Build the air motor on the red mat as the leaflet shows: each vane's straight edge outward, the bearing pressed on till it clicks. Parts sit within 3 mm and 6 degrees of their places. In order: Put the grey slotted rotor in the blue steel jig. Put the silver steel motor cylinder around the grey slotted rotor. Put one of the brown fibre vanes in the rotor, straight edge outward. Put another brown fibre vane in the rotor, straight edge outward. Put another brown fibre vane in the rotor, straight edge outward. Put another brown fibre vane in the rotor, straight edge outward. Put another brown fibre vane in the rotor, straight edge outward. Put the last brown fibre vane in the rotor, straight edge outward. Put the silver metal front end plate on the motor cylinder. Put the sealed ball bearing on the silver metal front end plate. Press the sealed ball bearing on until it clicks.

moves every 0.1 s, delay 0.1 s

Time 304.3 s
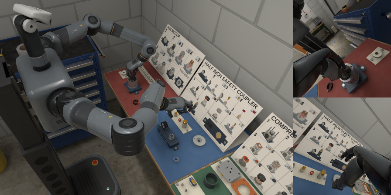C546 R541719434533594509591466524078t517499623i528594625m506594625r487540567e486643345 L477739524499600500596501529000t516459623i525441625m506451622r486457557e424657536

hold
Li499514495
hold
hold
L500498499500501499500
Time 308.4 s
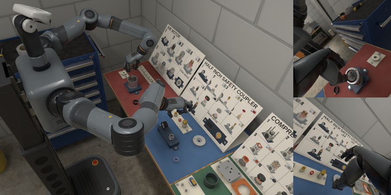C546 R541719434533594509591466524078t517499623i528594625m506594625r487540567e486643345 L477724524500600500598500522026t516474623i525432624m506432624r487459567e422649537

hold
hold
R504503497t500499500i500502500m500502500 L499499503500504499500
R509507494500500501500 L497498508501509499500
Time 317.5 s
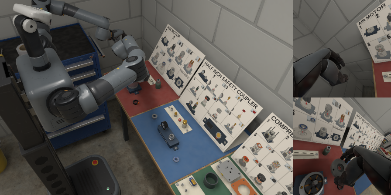C546 R485728516500600500596500474059t517510624i527586625m506585624r487542557e483654441 L458717585519593530451536420026t517474623i525432624m506432624r487459567e360635549

R475505528500504500500
R486505516501502500500
R494504507
hold
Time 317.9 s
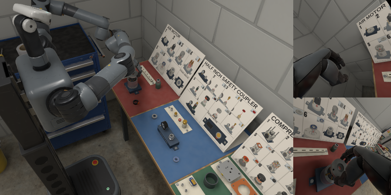C546 R477731525499600500595501469059t517510624i527586625m506585624r487542557e473658449 L458717585519593530451536421026t517474623i525432624m506432624r487459567e359635549

hold
hold
R500500500
hold
hold
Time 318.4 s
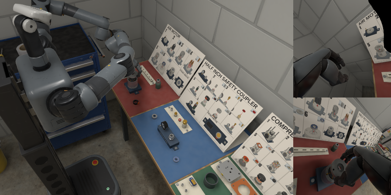C546 R478731525499600500595501469059t517510624i527586625m506585624r487542557e473658449 L458717585519593530451536421026t517474623i525432624m506432624r487459567e359635549

R498500500501500498500
R497502500502500497500
R496504501
R497505501
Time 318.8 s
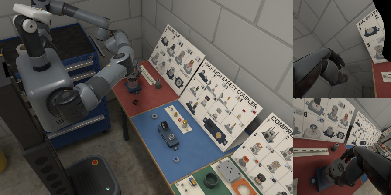C546 R477732525501600501595500468059t517510624i527586625m506585624r487542557e472659450 L458717585520593530451536421026t517474623i525432624m506432624r487459567e359635549

R499505500501499498500
R500504499
hold
R500500500
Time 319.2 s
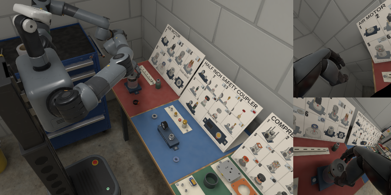C546 R476734525502600502595498469059t517510624i527586625m506585624r487542557e472660450 L458717585519593530451536420026t517474623i525432624m506432624r487459567e359635549

hold
hold
R500504500
R500508500
R500511499
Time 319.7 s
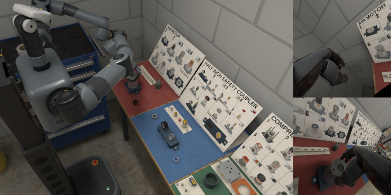C546 R476736525502600502595498469059t517510624i527586625m506585624r487542557e471661451 L458717585519593530451536420026t517474623i525432624m506432624r487459567e360635549

R501512499
R500510500
R500506500
Ri499489500r500501499
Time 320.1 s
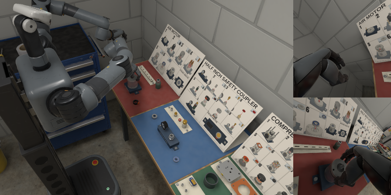C546 R477740525502600502595498469059t516510624i527586625m506584624r487542557e471663451 L458717585519593530451536420026t517474623i525432624m506432624r487459567e360635549

R500501499
hold
hold
R500500500
hold
hold
hold
R500500500
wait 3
Rt501516499i499492500m500493499
Rt500505500i500498500m500498500
Rt500499500i500501500m500501500
Rt500499500i500501500m500501500
Rt500498500i500502500m500502500
Rt500498500i500502500m500502500
Rt500493500i501506500m500506500r500499502
Rt501492500i501506500m500506500r500498506
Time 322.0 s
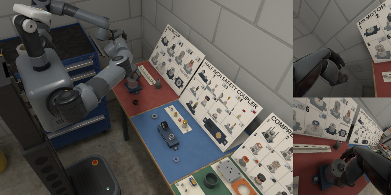C546 R476740525502600502595498469066t516507624i527589625m506588624r486543556e471663451 L458717585519593530451536420026t517474623i525432624m506432624r487459567e360635549

Ri500503500r500498508
Rt500498500r500498506
Rr500500504
Rr500500503
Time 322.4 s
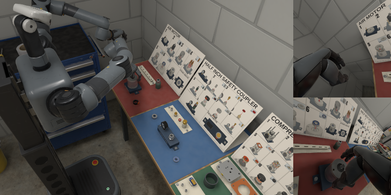C546 R476740525502600502595498469077t517500624i528594625m506593624r487540564e471663451 L458717585519593530451536420026t517474623i525432624m506432624r487459567e360635549

R500499500
R500495499
R501489498
R502480497
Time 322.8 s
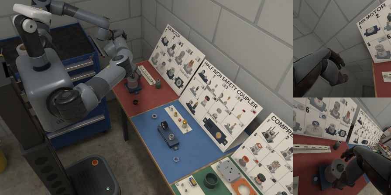C546 R477737525502600502595498469077t516500624i528594625m506593624r487540566e471661450 L458717585519593530451536420026t517474623i525432624m506432624r487459567e360635549

R503475493499499499500
R507476481499499498500
R511480470500499497500
R516487457501497495500
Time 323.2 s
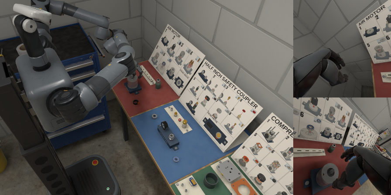C546 R480728518506600499595494469077t516500624i528594625m506593624r487540566e478654445 L458717585519594529451535420026t517474623i525432624m506432624r487459567e359635549

R521497446499497494500
R523502441498498493500
R523503440498498493500
R523503440497498493500
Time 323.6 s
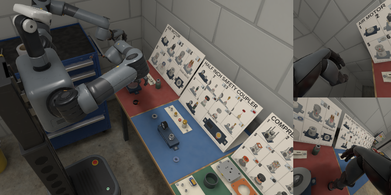C546 R490727494516599498595484474077t516500624i528594625m506593624r487540566e491646429 L459717585519593530451536420026t517474623i525432624m506432624r487459567e360635549

R523503440496498493500
R523503441496498493500e516489460
R523503440497498493500
R523504440497498495500
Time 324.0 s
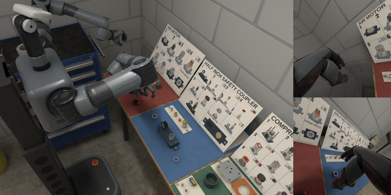C546 R500729468527596495594473478077t516500624i528594625m506593624r487540566e498641412 L458717585519593530451536420026t517474623i525432624m506432624r487459567e359635549

R523503441498498497500
R523504441499498499500
R523504441499498501500
R524504441499498503500
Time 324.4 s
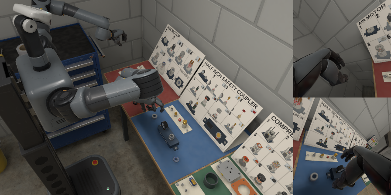C546 R510730442528596495594471482077t516500624i528594625m506593624r487540566e500635387 L458717585519593530451536420026t517474623i525432624m506432624r487459567e359635549

R524504442500498503500
R524504441500498503500
R523504443500498503500
R520507448501499503500
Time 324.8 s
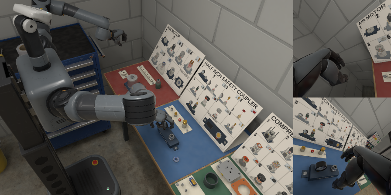C546 R521732417524597496596476485077t516500624i528594625m506593624r487540566e490634356 L458717585519593530451536420026t517474623i525432624m506432624r487459567e359635549

R519510453501499503500e462518441
R517515459500499503500e466520453
R515517464500499502500
R513517470501499501500
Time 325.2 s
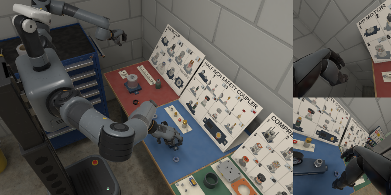C546 R528739399519598497597481487077t516500624i528594625m506593624r487540566e476641336 L458717585519593530451536420026t517474623i525432624m506432624r487459567e359635549

R511514477501499501500
R507510484
R504506490500500501500
R502503495
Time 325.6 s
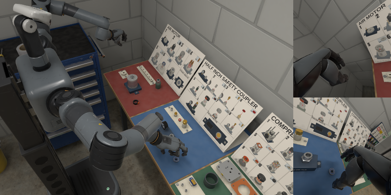C546 R531743391518598498598482488077t516500624i528594625m506593624r487540566e473642333 L458717585519593530451536420026t517474623i525432624m506432624r487459567e359635549

hold
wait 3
Rt500499500m500499500
Rt500496500i500504500m500486497
Rt501492500i501508500m500466483
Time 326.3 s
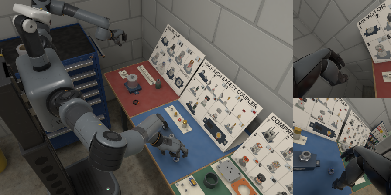C546 R531743391517598498598483488077t516499624i528595625m506589624r487540566e473642333 L458717585519593530451536420026t517474623i525432624m506432624r487459567e359635549

Rt501490498i501510499m500456461
Rt501492498i501507499m500468457
hold
hold
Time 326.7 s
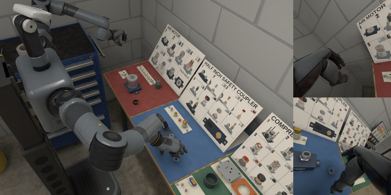C546 R531743391517598498598482488070t517488622i529605624m506545579r487540566e473642333 L458717585519593530451536420026t517474623i525432624m506432624r487459567e360635549

Rm500499496
hold
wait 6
Rt499511502i499495501
R500501500500500501500t500516501i499489501
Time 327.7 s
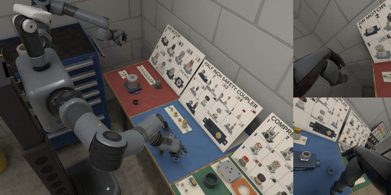C546 R531743391517598498598483488070t517488622i529604624m506544575r487540566e473642333 L458717585519593530451536420026t517474623i525432624m506432624r487459567e360635549

R501503500t500516496i499489500
R502504500500500502500t500513491i499492499
R503505500501500503500t500512485i499492493
R503506500501500503500t500511489i499488486
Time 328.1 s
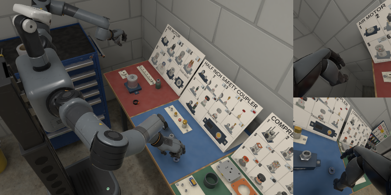C546 R532745391515599498598485488042t517509617i528590625m506544575r487540566e474642334 L458717585519593530451536420026t517474623i525432624m506432624r487459567e359635549

R502506500500500503500t500503494i499489485
R502506500500500503500t500503498i500492491
R503505500500500503500t500503499i500500499
R502506499501500503500t500507498i500498499m500500498r500500498
